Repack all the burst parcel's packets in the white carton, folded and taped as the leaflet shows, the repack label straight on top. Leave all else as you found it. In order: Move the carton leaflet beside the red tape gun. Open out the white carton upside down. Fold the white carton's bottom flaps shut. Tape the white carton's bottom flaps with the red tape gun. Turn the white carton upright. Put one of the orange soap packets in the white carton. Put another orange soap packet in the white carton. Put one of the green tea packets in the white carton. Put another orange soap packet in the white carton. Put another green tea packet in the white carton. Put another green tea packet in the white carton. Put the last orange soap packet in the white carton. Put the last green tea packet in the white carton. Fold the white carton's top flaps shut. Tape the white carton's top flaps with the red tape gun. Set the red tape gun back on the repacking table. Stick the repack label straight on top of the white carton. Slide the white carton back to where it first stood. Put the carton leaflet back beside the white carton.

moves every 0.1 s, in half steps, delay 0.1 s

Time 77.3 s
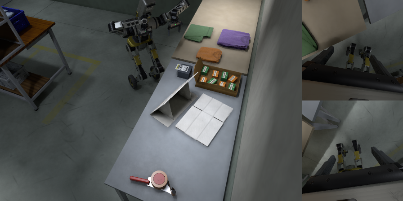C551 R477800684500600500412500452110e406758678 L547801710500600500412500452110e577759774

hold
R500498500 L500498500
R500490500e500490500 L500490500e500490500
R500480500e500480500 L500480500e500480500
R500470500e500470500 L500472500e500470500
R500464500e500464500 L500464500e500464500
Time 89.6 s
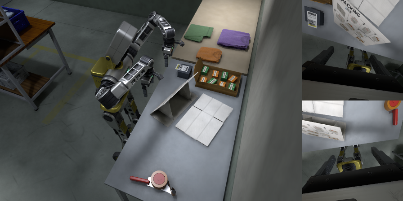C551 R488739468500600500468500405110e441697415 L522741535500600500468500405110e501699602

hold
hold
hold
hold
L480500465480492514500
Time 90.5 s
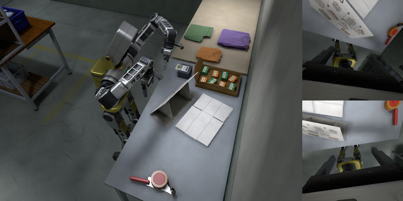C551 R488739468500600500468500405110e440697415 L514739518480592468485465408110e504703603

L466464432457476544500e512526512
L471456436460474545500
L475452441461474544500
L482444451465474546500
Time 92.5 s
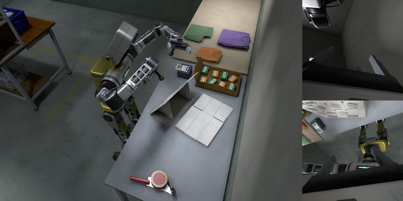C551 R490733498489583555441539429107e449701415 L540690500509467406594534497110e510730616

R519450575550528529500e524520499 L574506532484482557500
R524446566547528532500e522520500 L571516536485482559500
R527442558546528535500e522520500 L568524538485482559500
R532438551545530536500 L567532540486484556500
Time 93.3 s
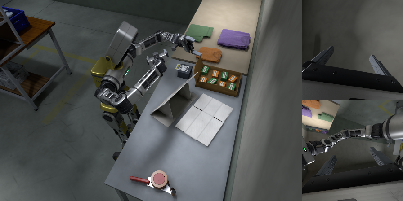C551 R504708520494525597403523488104e458710416 L568703517559479422533594500110e509748619

R553448512539526543500e516518501 L546564544486482558500
R558452505537524544500 L537570544489482559500
R562458498536524545497 L527576545489482559500
R565462492534524546500 L518584545489480559500
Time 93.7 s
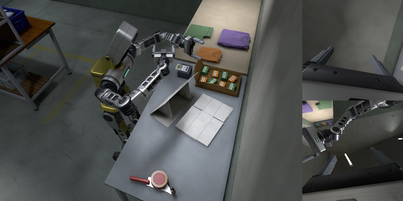C551 R514699522507501600400495507104e461713416 L576716526572499431495600493110e508749621

R566468489535522547500 L513586545491480558500
R570476483535522547500 L504586545493480557500
R572486478533522548500 L494586546494480559500
R571492476531520549500 L484588544494480559500
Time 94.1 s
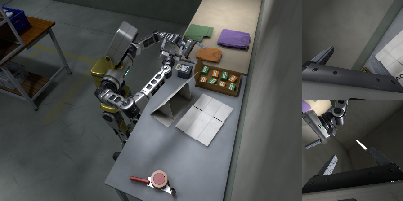C551 R529693519527482595411457517101e465718416 L578735535576527441455588482110e504750624

R570496474532518551497 L478588545495480558500
R571508472532518551497 L467586546498478559500
R570520470532518551500 L456582546500478558500
R567526469530518552500 L447580546501478560500
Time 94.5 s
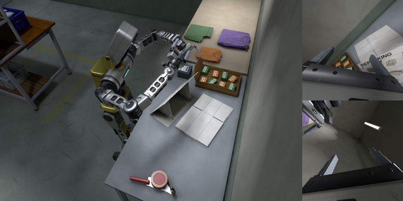C551 R545693513548475584437423513098e468723417 L572754545566557451426560470110e500750628

R564528468530516552500 L441578547503478559500
R561538470528516553500 L430570548504478558500
R555550471528514553500 L421562548509480558500
R551556472528514553500 L416556551511480559500
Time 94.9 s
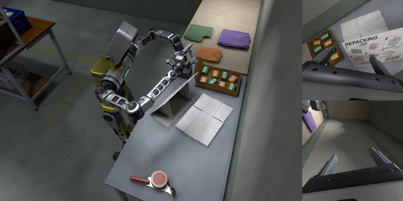C551 R558701506566480572473404499098e470727418 L558770556543582462413525457110e496749632

R548560471529514555497e509516504 L418548547511482555500
R541564475528514556500e506512504 L448530530506488535500
R534570479525512555500e507508505
R529576481525512555500e504504504
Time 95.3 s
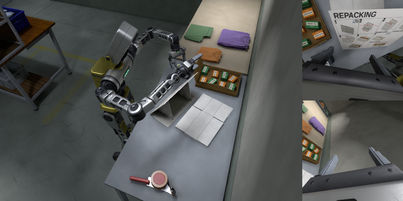C551 R569716500579498561517404476095e472730419 L544778564518594471415500448110e492748634

R523580484525512555500e504504504 L501500497
R516580488526512556500
R509582491526510556500
R500584496524508557500
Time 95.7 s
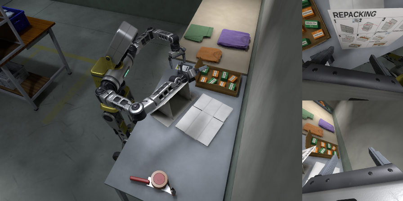C551 R572731498580518557547422458095e473731420 L544778564518594471415500448110e492748634

R493586499522508558497
R486584503521508556500
R481582503521508556500e507516505
R472578507522506558500e507518505
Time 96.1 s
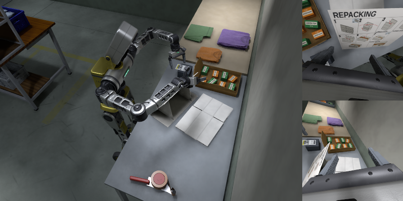C551 R570750498571541557570456444092e475735421 L544778563518594471415500448110e492748634

R462574512520504559500e508516507
R456574515520504559500
R453568517520504559500
R446560518519502560500
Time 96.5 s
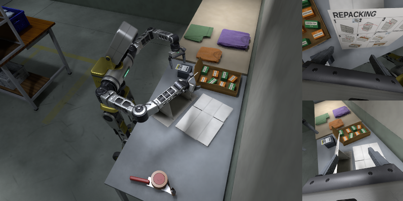C551 R561768501548560564578505437092e477741423 L544778563518594471415500448110e492749634

R438552520516498559497
R435548521516498559497
R438542520517498556500e505520506
R462524512511498535500e502512504
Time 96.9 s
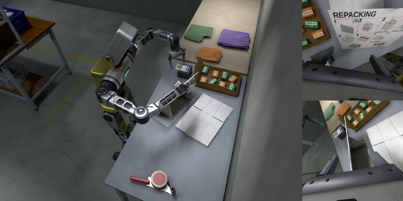C551 R549777504522567571569541440089e478745423 L544778563518594471415500448110e492749634

R487508504
R498502501499500503500
hold
hold
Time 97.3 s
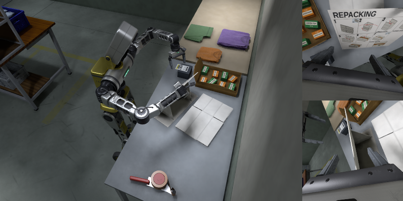C551 R545779506515566573564550442089e478747424 L544778563518594471415500448110e492748634

R507520523500498500481
R513538545500498500461
R512544552
R511538544499500498460
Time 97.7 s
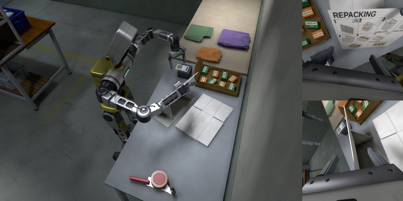C551 R547785512514566573564550442089e480749428 L544778564518594471415500448110e492748634

R508536538
R505530533
R504518521500500500460
R501506506500500500477
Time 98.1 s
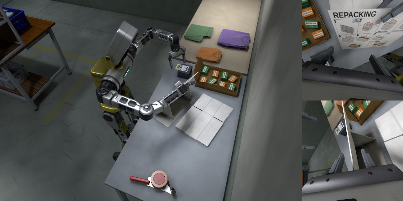C551 R549792520514567573565550442044e484753435 L544778563518594471415500448110e492748634

hold
R500498500500500500470
hold
hold
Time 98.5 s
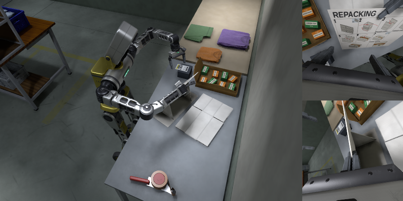C551 R549792520514567573565550442003e484753435 L544778563518594471415500448110e492748634

R500500500
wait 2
R500482500e502484499
R500464500e501476497
R500454500e502476499
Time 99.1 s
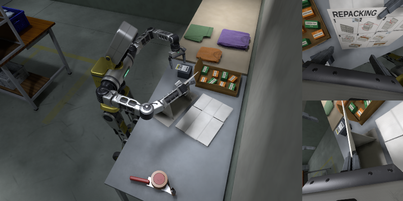C551 R549790520514567573565550442003e484752435 L544778563518594471415500448110e492748634

R500458500e499482498
R500472500503500501500e499488498
Re499494498
hold
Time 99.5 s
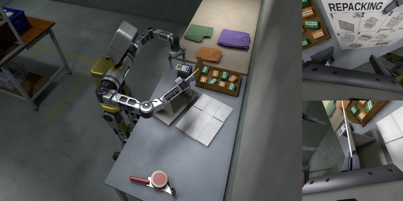C551 R549783520514566573565550443003e484748435 L544778563518594471415500448110e492748634

hold
R505494455500510500500
R509490411500522500500
R511490387501526502500
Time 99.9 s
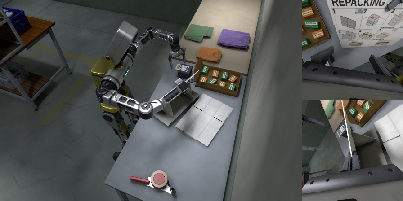C551 R550782514518567572562549439003e483748433 L544778564518594470415500448110e492748634

R508494391501526502500e455490433
R510498394501526502500e454490438
R509498393501526502500e453494445
R508498391500526500500e453496450
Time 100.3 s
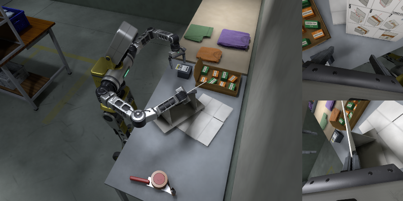C551 R552781490532567568548550428003e473746418 L544778564518594470415500448110e492748634

R509498393500526500500e454496456
R507500394501526502500e454498461
R507500392501528502500e455498464
R508498391500528500500e457500468
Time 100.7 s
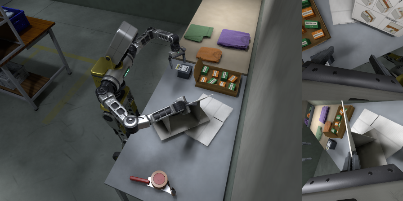C551 R554782464546567559531550419003e461745406 L544778563518594471415500448110e492748634

R508498391500528500500e458496474
R507500392503528501500
R506498390500528500500
R506496390500528500500
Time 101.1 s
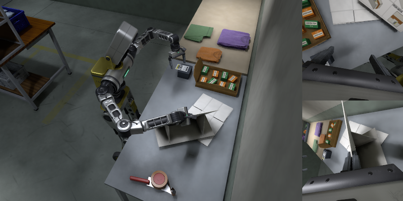C551 R556782440557567548513550414003e453745401 L544778563518594471415500448110e492748634

R505498393500528500500
R505500393503528501500e479500490
R504500391502528499500e480494492
R503498389500528500500
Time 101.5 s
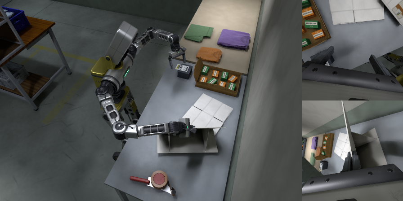C551 R557781419565567537497550414003e449745399 L544778563518594471415500448110e492748634

R505498388500528500500
R505500393500528500500
R504508395500530500500
R504516400500528500500
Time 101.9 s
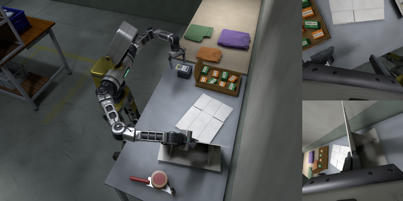C551 R558782395571567521479550416003e448745398 L544778563518594471415500448110e492748634

R503528411502524499500
R501538444502516499500e512514505
R501540475e507510505
R500528496e506510504
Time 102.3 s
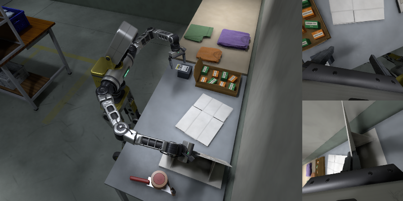C551 R558789379574566511467550420003e450748399 L544778563518594471415500448110e492748634

R500516500500500500540
R499506503500500500540
R498504501500500500535
hold
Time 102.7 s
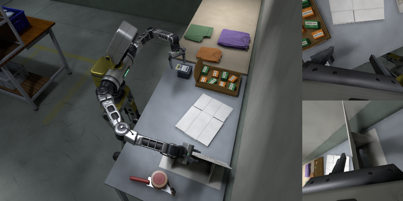C551 R558792379574566511467550420045e451750400 L544778563518594471415500448110e492748634

hold
hold
R467472496 L533532481500496500500
R437442495498500501503 L565564461500490500500
R433430509495496503500 L576580451497488499500e554532455
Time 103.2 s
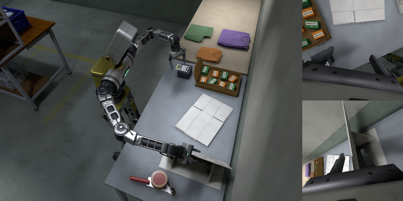C551 R556790379574566511467550420050e448749398 L547780562519594471415500447110e494749633

R444432537489488505506 L576578451496488497500e550530453
R468438574478480509500 L579578452498488496500
R488446606469472513507e496458502 L579578452499488498500
R499456623465468515500e518454509 L579578452499488498500
